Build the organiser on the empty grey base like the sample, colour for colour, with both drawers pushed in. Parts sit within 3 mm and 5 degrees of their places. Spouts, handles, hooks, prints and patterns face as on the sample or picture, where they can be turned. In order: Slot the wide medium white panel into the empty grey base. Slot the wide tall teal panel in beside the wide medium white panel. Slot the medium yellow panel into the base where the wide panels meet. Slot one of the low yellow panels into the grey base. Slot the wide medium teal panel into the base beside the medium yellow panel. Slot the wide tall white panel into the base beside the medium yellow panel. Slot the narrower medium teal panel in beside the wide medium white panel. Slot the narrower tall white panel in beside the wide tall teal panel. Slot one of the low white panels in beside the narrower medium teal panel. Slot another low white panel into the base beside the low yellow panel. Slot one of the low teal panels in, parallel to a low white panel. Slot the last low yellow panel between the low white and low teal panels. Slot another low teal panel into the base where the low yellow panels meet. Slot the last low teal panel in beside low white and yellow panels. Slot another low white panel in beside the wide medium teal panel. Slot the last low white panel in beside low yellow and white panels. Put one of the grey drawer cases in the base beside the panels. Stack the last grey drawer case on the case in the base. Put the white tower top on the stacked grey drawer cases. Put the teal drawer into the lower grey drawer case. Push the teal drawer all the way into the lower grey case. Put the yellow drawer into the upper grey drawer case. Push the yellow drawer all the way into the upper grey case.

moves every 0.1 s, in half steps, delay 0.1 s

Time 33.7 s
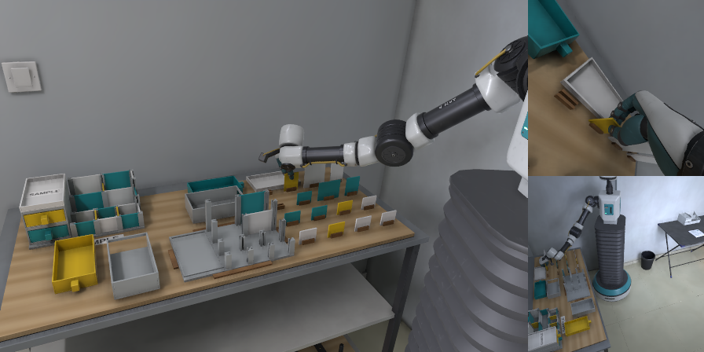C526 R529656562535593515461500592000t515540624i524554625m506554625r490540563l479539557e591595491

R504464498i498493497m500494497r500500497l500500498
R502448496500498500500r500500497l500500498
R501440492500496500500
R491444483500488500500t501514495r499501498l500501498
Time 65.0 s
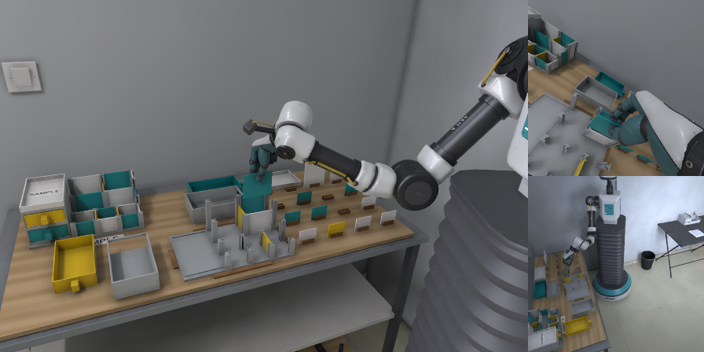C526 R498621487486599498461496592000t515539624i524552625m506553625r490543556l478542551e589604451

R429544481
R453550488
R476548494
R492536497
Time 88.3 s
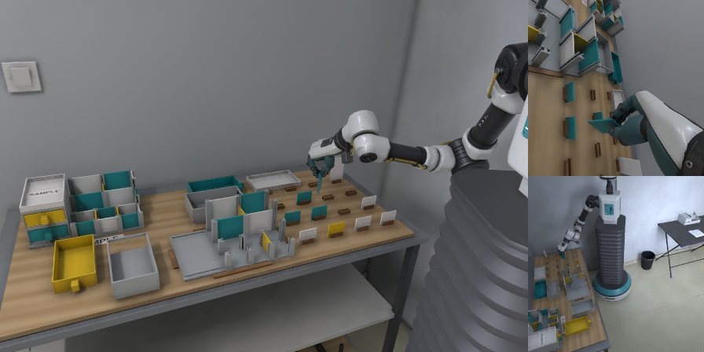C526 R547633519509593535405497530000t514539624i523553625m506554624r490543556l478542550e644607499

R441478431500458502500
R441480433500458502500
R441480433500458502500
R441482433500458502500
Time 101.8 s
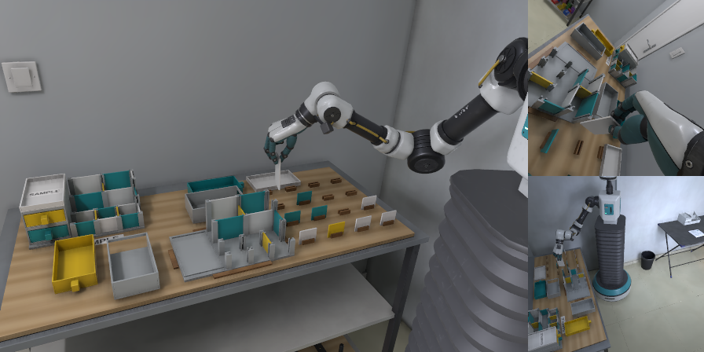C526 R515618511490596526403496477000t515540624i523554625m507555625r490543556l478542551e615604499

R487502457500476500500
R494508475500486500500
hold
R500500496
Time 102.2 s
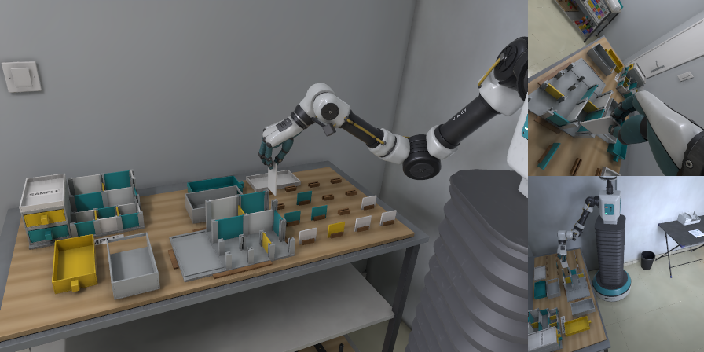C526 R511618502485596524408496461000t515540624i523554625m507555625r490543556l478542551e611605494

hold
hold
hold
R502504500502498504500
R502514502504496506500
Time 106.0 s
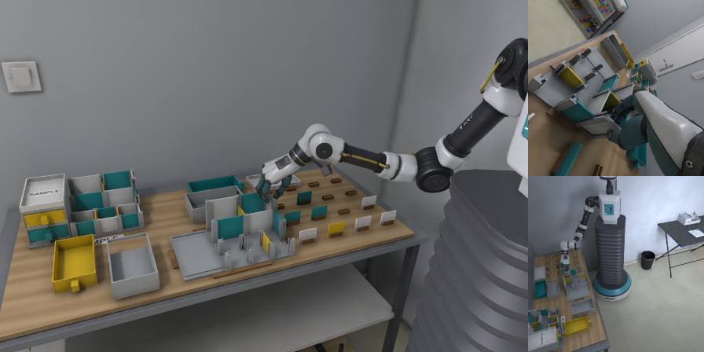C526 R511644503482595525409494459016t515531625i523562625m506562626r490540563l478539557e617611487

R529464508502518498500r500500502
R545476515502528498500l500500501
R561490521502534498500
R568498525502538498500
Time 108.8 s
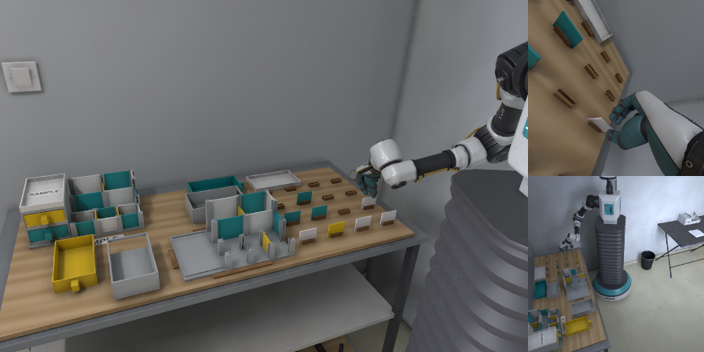C526 R593655535535593515461500592016t515531625i523562625m506562626r490540566l479539559e666597506

hold
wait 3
R496498498
hold
hold
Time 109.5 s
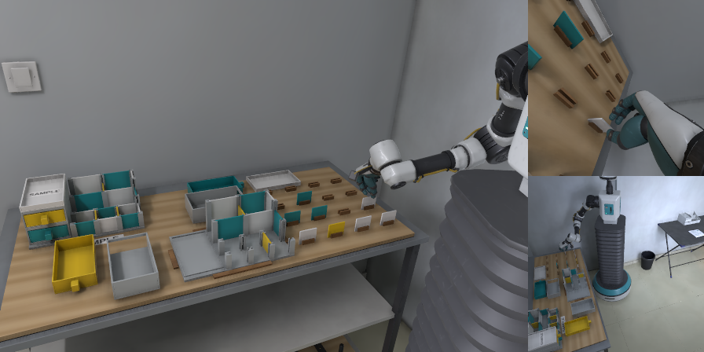C526 R593656535535593515460500592016t515531625i523562625m506562626r490540566l479539559e666597506

R498498498
hold
R498500498
R496512498
R496526498500498502500t500506500i500495500m500495500
R496532498
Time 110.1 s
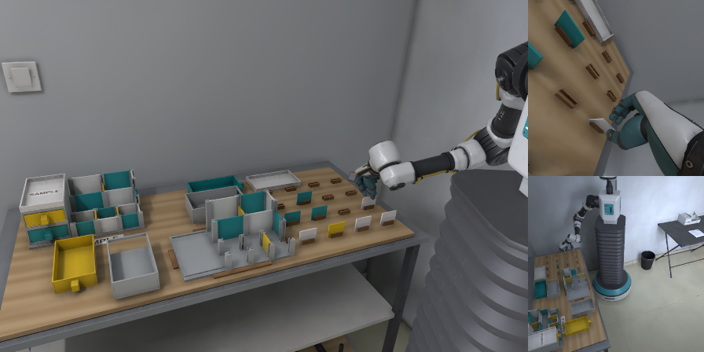C526 R593657535535593515460500592015t515532625i523562625m506562626r490540566l479539559e666598505

R498526498t500506500i500494500m500494500
R496514498t500506500i500494500m500494500
Rt500505500i500494500m500494500
Rt500502499i500497499m500499499
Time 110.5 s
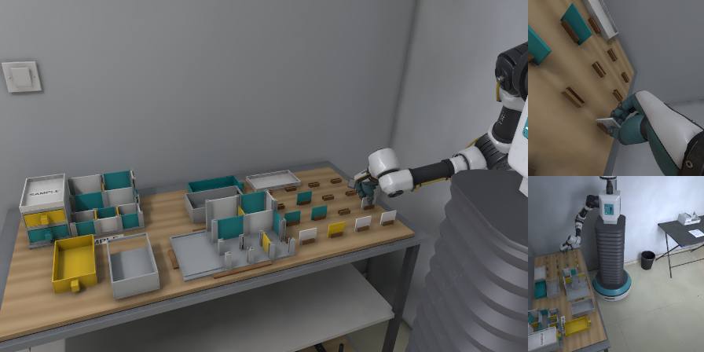C526 R592662535534593515460500591002t515538625i524555626m506555626r490540566l479539559e666601500

Rt501507497i499498498m500498498l500500499
Rt502513495i499496498m500496497r500500497l501500497
Rt502516494i498494497m500493496
Rt501514495r500500497l501501497
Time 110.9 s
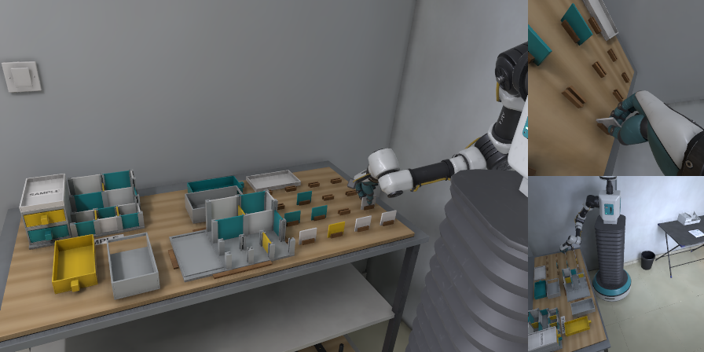C526 R592662535534593515460500591000t515540624i524555625m506555625r490540564l479539558e665601500

Ri499493497r500500497l501501497
hold
R498486498t502514495r500500497l500500498
R500466498
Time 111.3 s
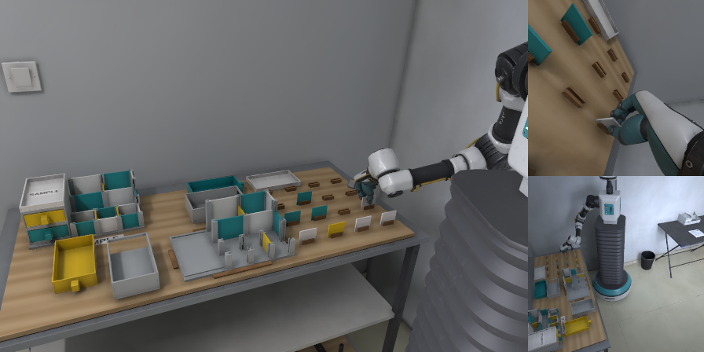C526 R592662534534593515460500591000t515540624i524554625m507554625r490540561l479540554e665601500

R498450498r500501497l500500498
R494444496500496500500
R481448491500488500500
R463458483500476500500r499501498l500501499
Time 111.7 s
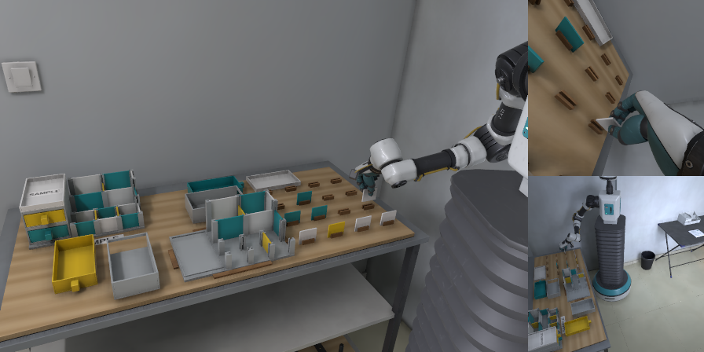C526 R592653534533593516458499591000t515540624i524554625m507554625r490541558l479540552e666596506

R445468478502468500500
R434472473502462500500
R430476471502458500500
R430478469500458502500r500501499l500501499
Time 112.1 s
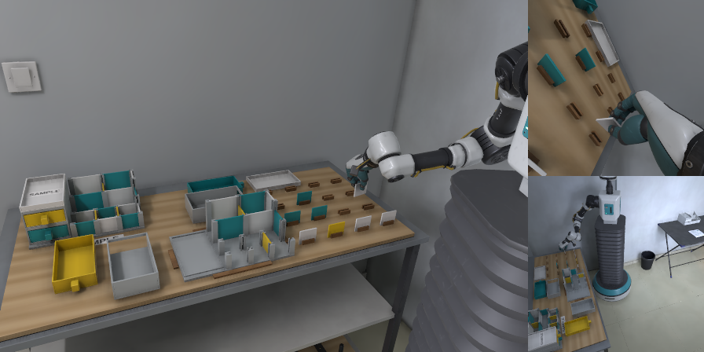C526 R582647531529593523439499580000t515540624i524554625m507554625r490542556l478541551e664598506

R432482469500458502500
R430482469502458502500
R430482471502458502500
R430480469502458502500
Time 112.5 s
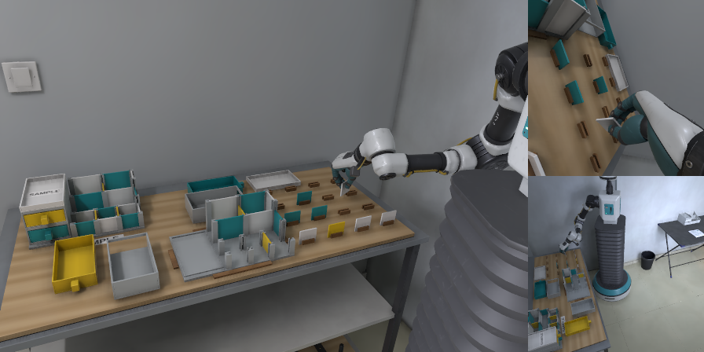C526 R568644525520593531420498559000t516540624i524554625m507554625r490543556l478542550e659604501

R434482469500458502500
R436484469500460502500
R446490474500466502500
R459494479502476502500
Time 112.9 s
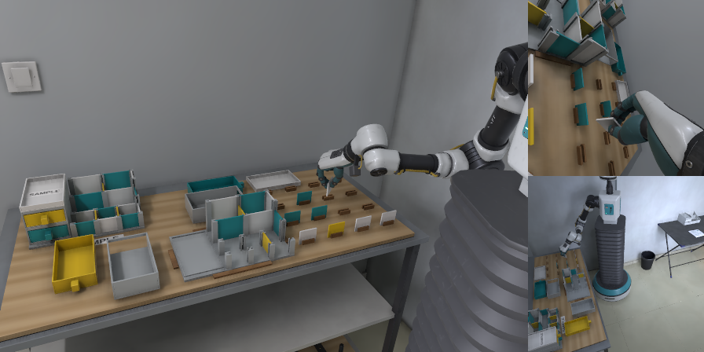C526 R555641520510593536407497535000t516540624i524554625m507554625r490543556l478542550e653608497

R475496484502486500500
R489496491500494500500
R496498496
hold
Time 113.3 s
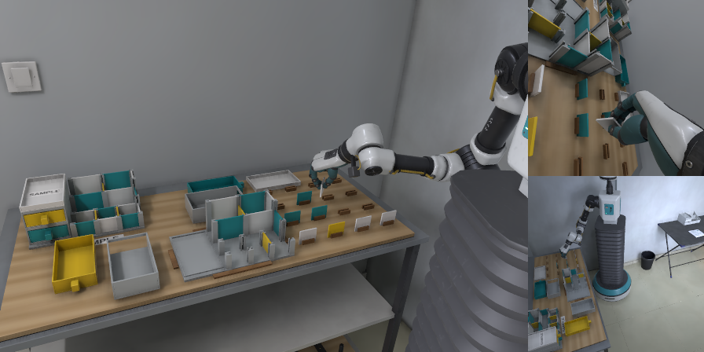C526 R551641518507593537404496527000t516540624i524554625m507554625r490543556l478542550e649610494

R500498498500500502500
hold
hold
hold
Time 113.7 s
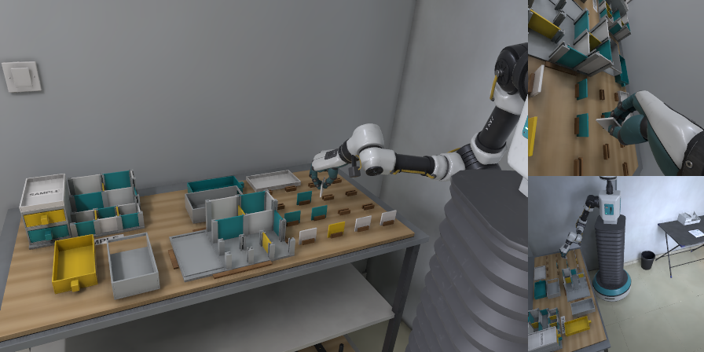C526 R551641518506593537404496527000t516540624i524554625m507554625r490543556l478542550e650609494

hold
hold
R500498498t503514495
hold
R500498498
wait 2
B499500504
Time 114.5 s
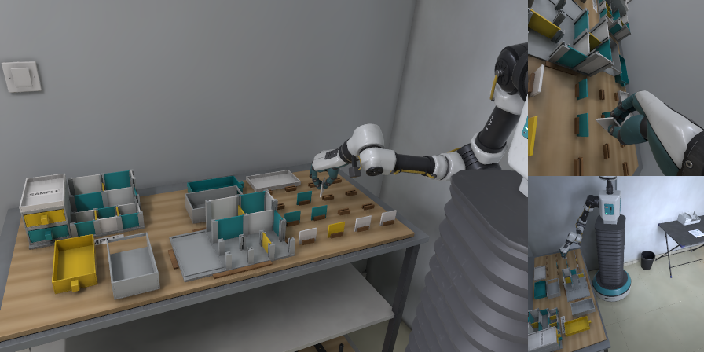C526 R551641518506593537404496527000t516540624i524554625m507554625r490543556l478542550e650609495

B496499516
B491498533
B487498549
B484497561
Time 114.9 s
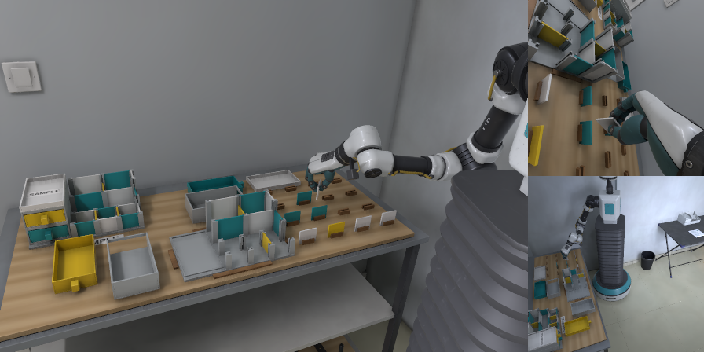C526 R546641512504593537402496521000t516540624i524554625m507554625r490543556l478542550e648609495

B483496569
B482496570
B483496567
B485497559
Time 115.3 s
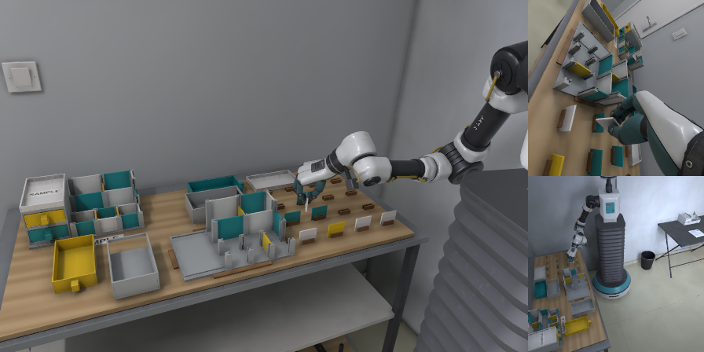C526 R536641494496593537400496501000t516540624i524554625m507554625r490543556l478542550e639609497

B488497547
B492498531
B497499514
hold
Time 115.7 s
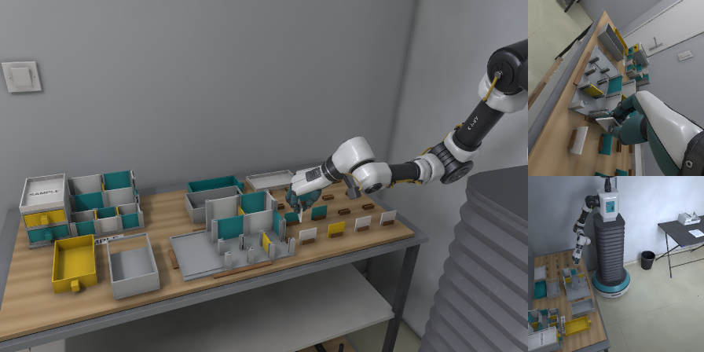C526 R531641482492593536401496489000t516540624i524554625m507554625r490543556l478542550e632609497

hold
hold
hold
hold
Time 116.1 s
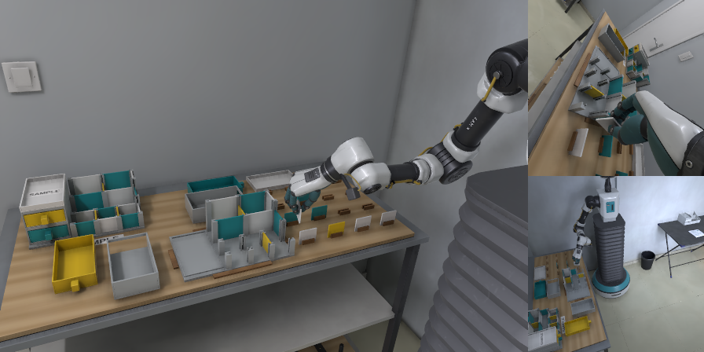C526 R530641481492593536401496489000t516540624i524554625m507554625r490543556l478542550e631609497

R495492492500494500500
R487486483500486500500
R478484474500478500500
R476486470502472500500
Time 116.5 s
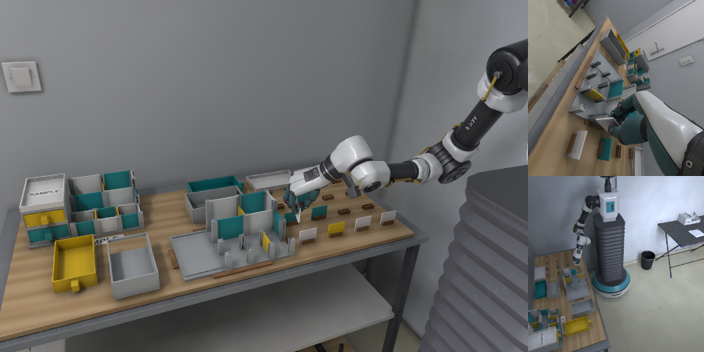C526 R529640480490593536401496484000t516540624i524554625m507554625r490543556l478542550e630609497

R476488470502470500500
R482490475500470500500
R487498481500478502500
R493506487500484502500
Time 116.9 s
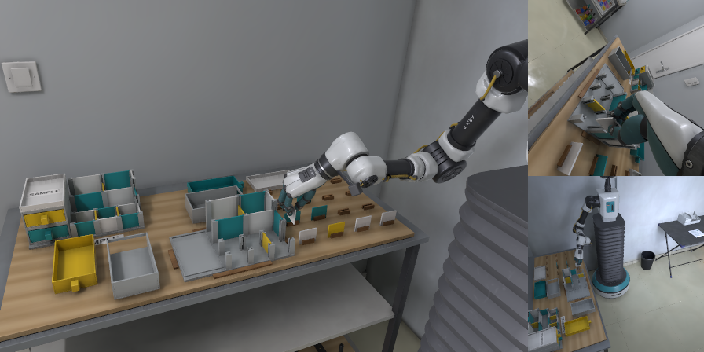C526 R524638475483593534406496465000t516540624i524554625m507554625r490543556l478542550e627609497

hold
R500502498
hold
hold
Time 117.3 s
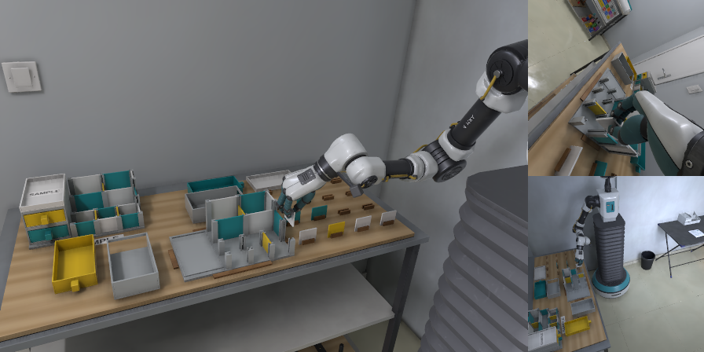C526 R524639474481592533408495461000t516540624i524554625m507554625r490543556l478542550e627609498

R500508498500498498500
R498518500
R498522500502498498500
R498518498
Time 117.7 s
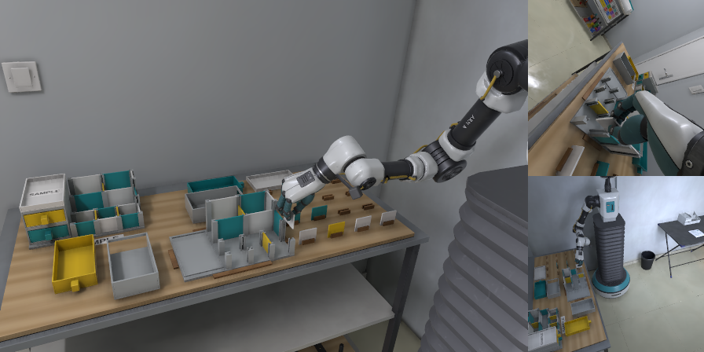C526 R524642474482593533409496460000t516540624i524554625m507554625r490543556l478542550e627609497

hold
R500502496
hold
hold
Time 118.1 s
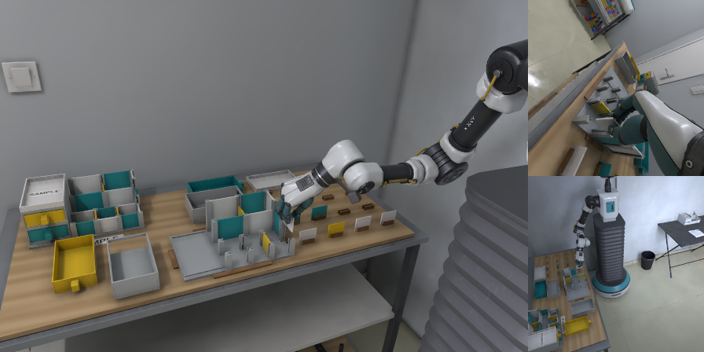C526 R523644474482592534409497459000t516540624i524554625m507554625r490543556l478542550e628610496

hold
R500510500
R500520500
R502524500
R500518498502500500500
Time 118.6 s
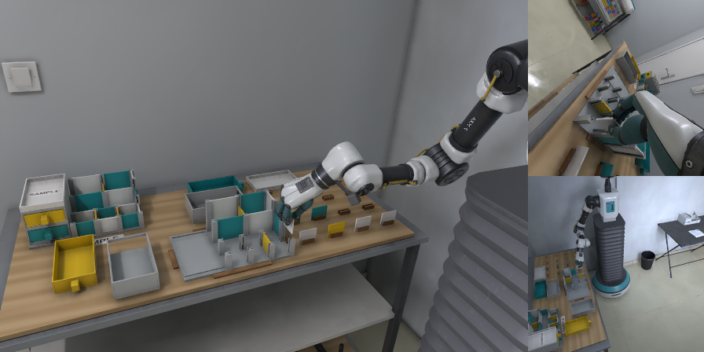C526 R523646475482592534409497459000t516540624i524554625m507554625r490543556l478542550e628610495

R500514498
R500512498
hold
hold
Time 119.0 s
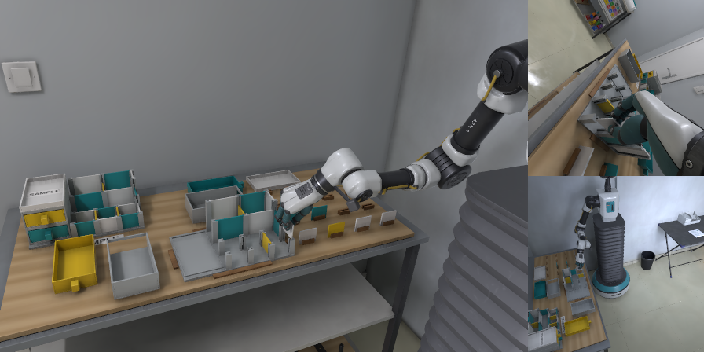C526 R523649475482592534409497459000t516540624i524554625m507554625r490543556l478542550e629611493

hold
R502514498
R502530498
R502542498
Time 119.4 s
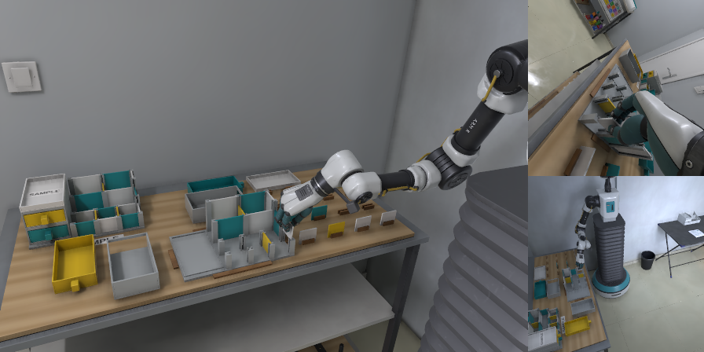C526 R523651475482592534409497459000t516540624i524554625m507555625r490543556l478542550e629612492

R502540498
R502532498
R502522498
R502512498
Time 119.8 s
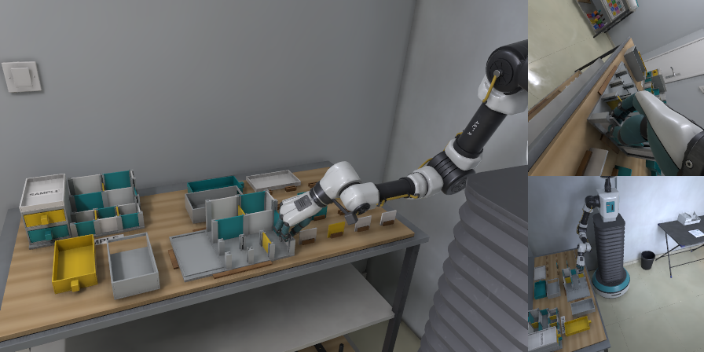C526 R523659475482592534409497459000t516541624i524555625m507555625r490543556l478542550e631613489

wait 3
Rt502507498i499496499m499496499
Rt500499500i500499500m500499500
Rt500498500i500502500m500502500
Rt500496500i500504500m500504500
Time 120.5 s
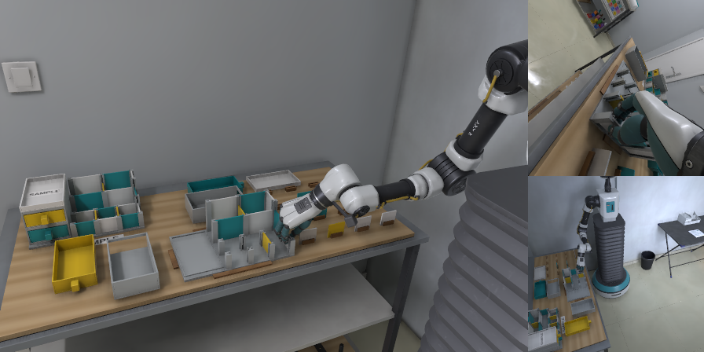C526 R523660475482592534409497459001t516539624i525556626m507556626r490543556l478542550e631614488

Rt500493500i500507500m500507500r500499502l500499501
Ri499507500m500506500r500498506l501498505
Rt499495500i499503500m500503500r500499504l500499504
Rr500499503l501498504
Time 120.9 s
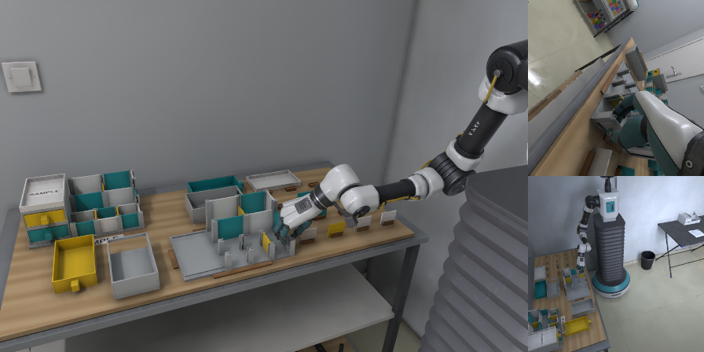C526 R524660475482592534409497460015t516533624i524563625m507562626r490541559l478540553e631614488

R498484498r500499505l500499504
R498462498l501499504
R500448498498506500500r500500504
R504450496496514502500l501500502
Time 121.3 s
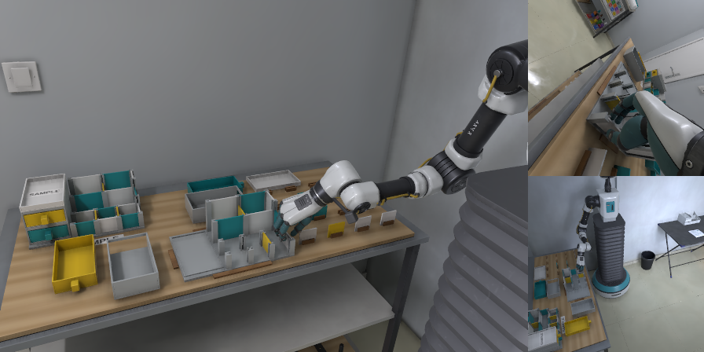C526 R523656475482592534409497460016t515531624i524562625m507562626r490540565l479539558e631613489

R510462495494524502500l500500501
R515472493492532501500
R519480491490536503500
R521486492490538503500
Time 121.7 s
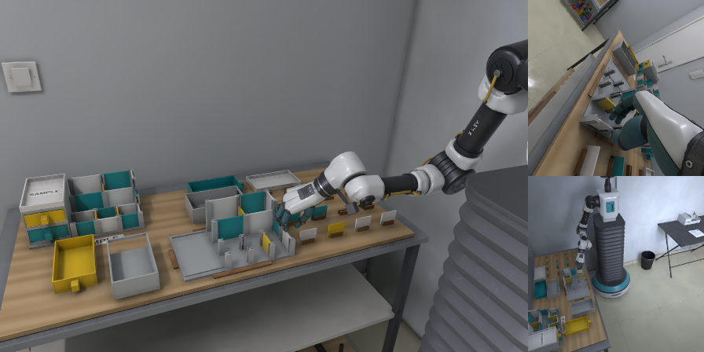C526 R526650474486594532403494476016t515531624i524562625m507562626r490540566l479539560e631613489

R520490495492540503500
R520492499492540503500
R518494501490540503500
R518496503490538501500
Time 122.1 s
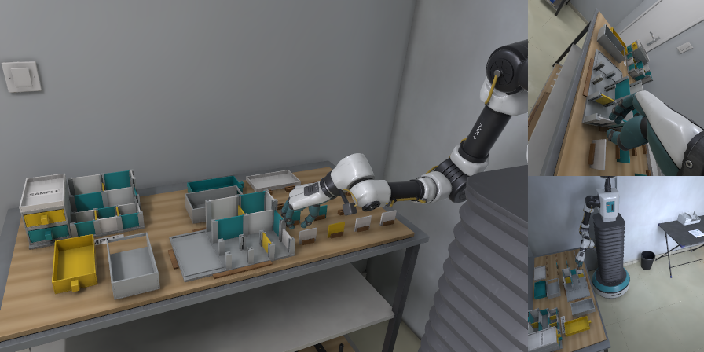C526 R530648473492595529400491502016t515531624i524562625m507562626r490540566l479539560e633616483

R518496505490538501500
R518496507490538503500
R515494509490540503500
R513494511490540503500
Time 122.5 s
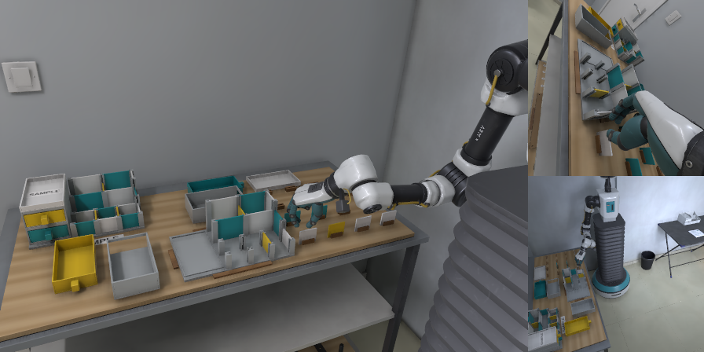C526 R533648475497597523405490528016t515531624i524562625m507562626r490540566l479539560e634617479

R511496513492540501500
R511498515492538501500
R511500517490538503500
R511500519490540503500
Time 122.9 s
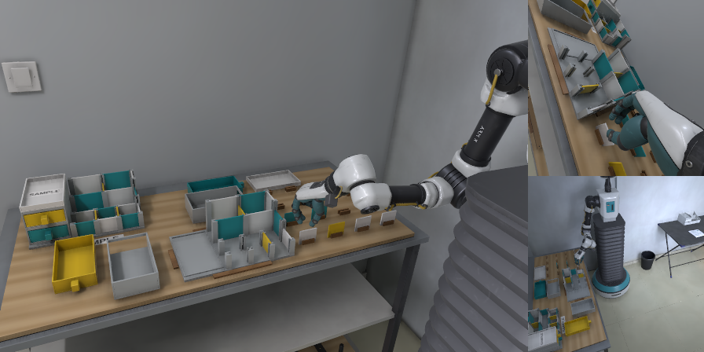C526 R536648477501599517416492553016t515531624i524562625m507562626r490540566l479539560e632617478

R511502519490540503500
R509504517490538503500
R507510517490538503500
R507514517490538501500
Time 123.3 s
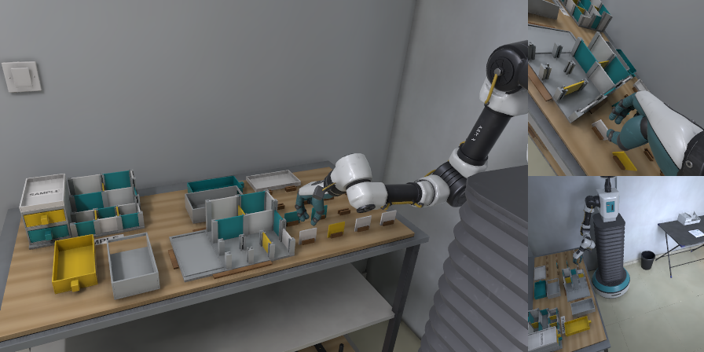C526 R538649481501600509433494574016t515531624i524562625m507562626r490540566l479539560e631617479

R505516514492538501500
R503520512492536501500
R504520506492530503500
R502516502494522502500
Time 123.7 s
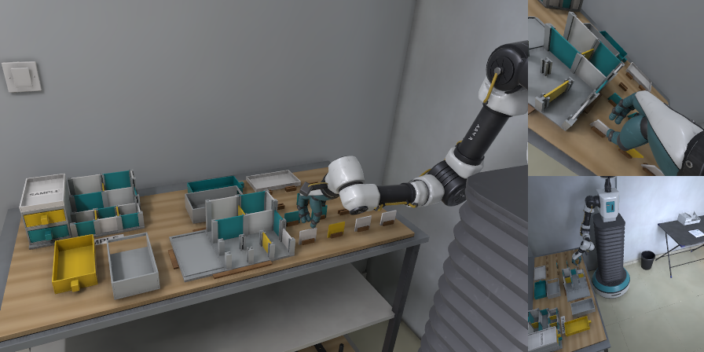C526 R538653484502600502453499588016t515531624i524562625m507562626r490540566l479539560e628616479

R502508500498514502500
R500504498
R500500498500502500500
hold
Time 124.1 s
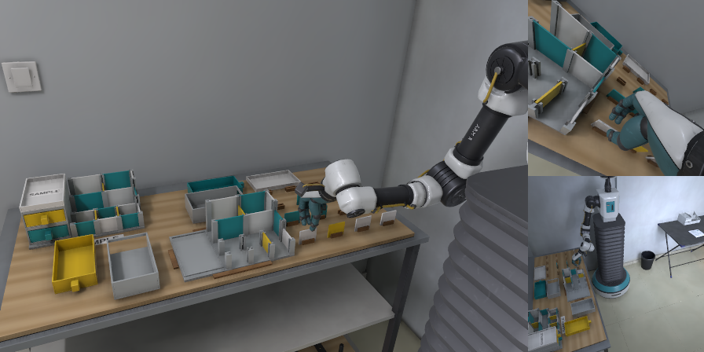C526 R539655484500600500461500592016t515531624i524562625m507562626r490540566l479539560e627617479

hold
R500510498
R498522498500500502500t500505500i500495500m500494500
R498530496
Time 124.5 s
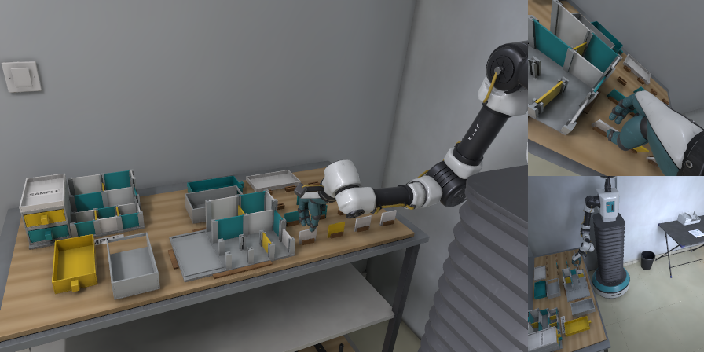C526 R538656484501600500461500592016t515531624i524562625m507562626r490540566l479539560e626617478

R500524498i500494500m500494500
R502514498t500504500i500494500m500494500
Rt500504500i500494500m500494500
Rt500504500i500495499
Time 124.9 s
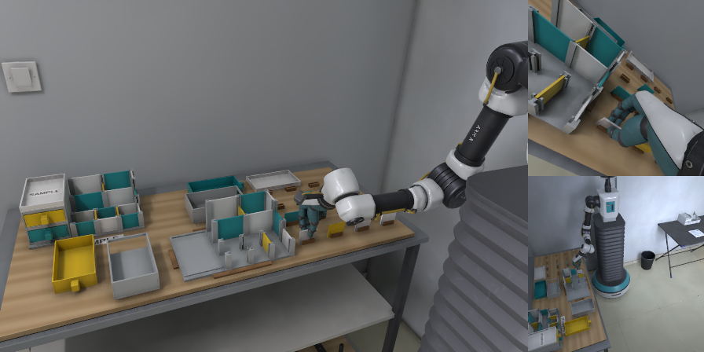C526 R538661484500600500461500592003t515537624i524555626m507554626r490540566l479539560e627617477

R500498498t500503499i499498499m499498499
Rt501509497i499497498m499496497r500500498l500501498
Rt501514495i498494498m499494496r500500497l501500497
Rt502514494i498494497m499493496l501501497
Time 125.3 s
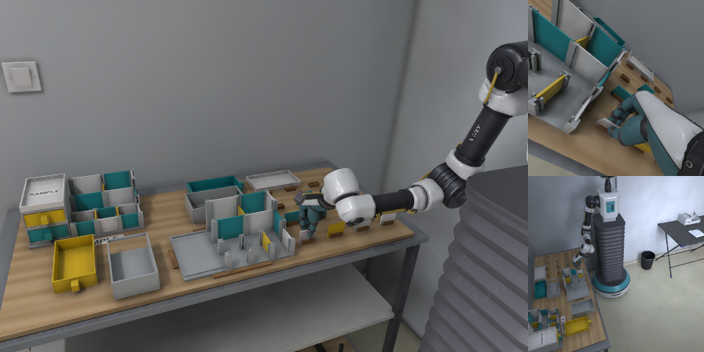C526 R538661484500600500461500592000t515538624i524553625m506553626r490540565l478539558e627617477

Rt502514495i498493497m499492496r500500497l501501497
Rr500500497
R500486498l500500498
R500468498i499493498r500500497l500500498
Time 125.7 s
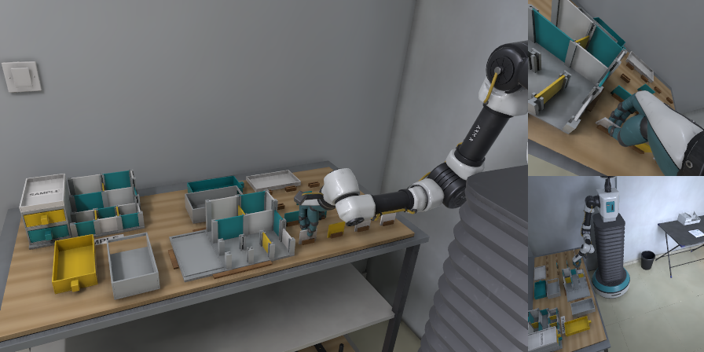C526 R538661484500600500461500592000t515539624i523553625m506553625r490540561l479540555e627617477

R500450498
R500438496t501514495r500501497l500501498
R495436492
R487436485
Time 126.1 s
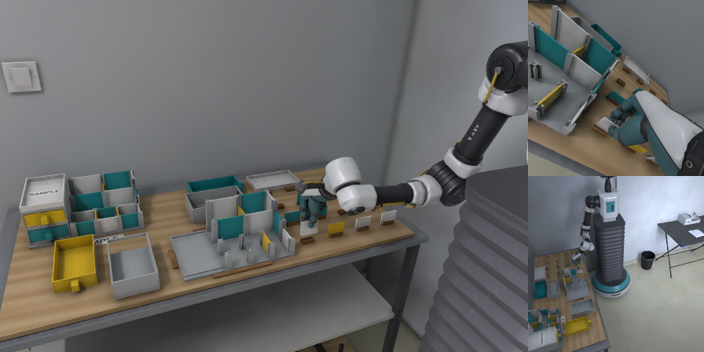C526 R538652484500600500461500592000t515539624i524553626m506553625r490541558l479541553e626616479

R474446472r500501499l500501499
R461456457502500500500
R444472444
R429484435504498500500m500493497r499501499l500500499
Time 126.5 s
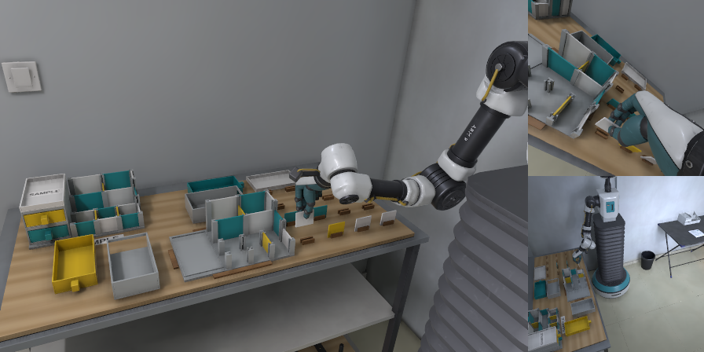C526 R533642478499600500461500592000t515539624i524553626m506553625r490542557l478542551e619617474

R417492432
R411498433504500502500
R412500441
R421504450502500502500
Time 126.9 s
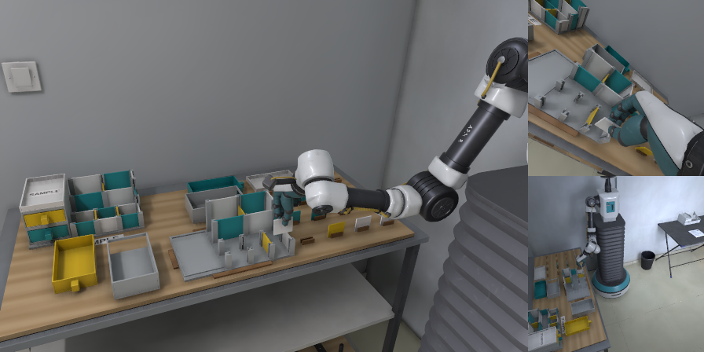C526 R516642466499600502460498592000t515539624i524553626m506553626r490542556l478542551e606615457

R439508463502498502500
R462514477
R483512489
hold
